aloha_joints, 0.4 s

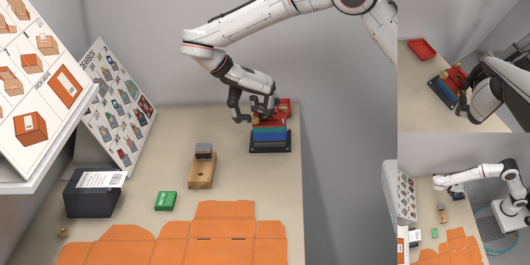R joints 14 30 86 -62 122 111, 509 -204 885, -3 -2 -100, -96 -28 4, 7, tips 23 45 155, 25 85 156, 9 63 93, -14 59 83, -31 58 76. Torso joints 405. Base. Camera 423 1433 1677, 13 -89 -44, -99 -11 -9
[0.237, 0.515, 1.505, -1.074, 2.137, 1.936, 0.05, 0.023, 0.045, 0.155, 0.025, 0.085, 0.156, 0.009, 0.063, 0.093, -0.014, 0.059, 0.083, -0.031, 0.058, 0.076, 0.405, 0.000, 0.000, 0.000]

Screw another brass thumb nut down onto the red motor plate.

[0.439, 0.647, 1.304, -0.759, 2.375, 2.442, 0.00, 0.025, 0.055, 0.151, 0.026, 0.077, 0.153, 0.009, 0.064, 0.090, -0.015, 0.062, 0.080, -0.031, 0.059, 0.072, 0.405, 0.000, 0.000, 0.000]
